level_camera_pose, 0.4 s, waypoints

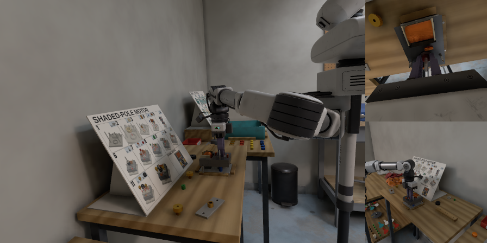R 133 235 777, 1 100 0, 31 0 95, 19. Base. Camera 304, -1 13 99, 100 7 0
R533559444501600500531500595019 B500500500

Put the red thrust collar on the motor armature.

R533559444501600500532500595034
